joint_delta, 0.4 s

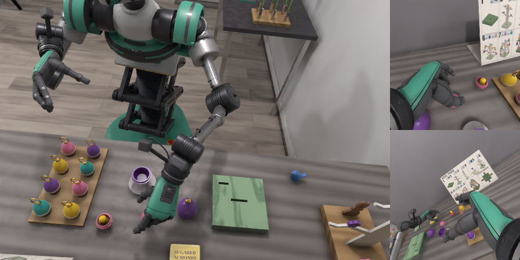R joints 52 23 -19 137 30 -79 97, 537 -32 250, 36 87 -33, 93 -37 2, 96, tips 15 -12 123, 21 106 124, 4 106 125, -13 107 122, -28 104 102. L joints 76 36 -33 73 58 -66 40, 750 229 81, 12 -52 -85, -98 -22 0, 43, tips 15 -7 124, 15 -87 126, 6 -43 72, -10 -41 63, -21 -39 58. Torso joints 116. Camera 979 367 750, -63 -7 -77, -21 97 9

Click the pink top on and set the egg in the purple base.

L510521542378655459204505t500504499i500497499m500500501r500500502l500500502
